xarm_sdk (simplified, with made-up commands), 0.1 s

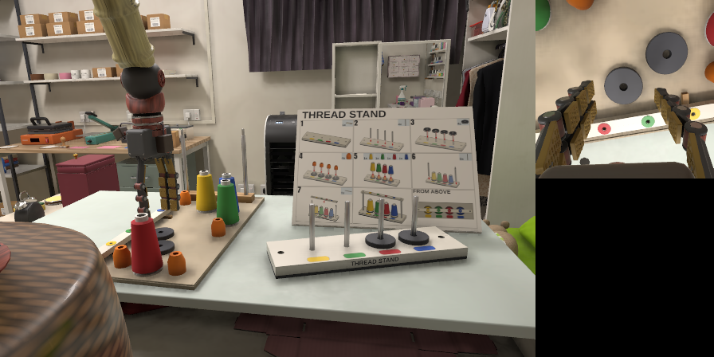R 573 37 876, -1 -1 -100, -98 20 1, 72. Base. Camera -169 -351 1142, 95 18 -25, 17 -98 -3
arm.set_servo_cartesian([573.2, 37.0, 876.0, 179.7, -0.6, -101.6])
arm.set_gripper_position(466)
base.move(0.0, 0.0, 0.0)

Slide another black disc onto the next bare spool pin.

arm.set_servo_cartesian([574.7, 39.6, 865.2, 179.9, -0.1, -101.6])
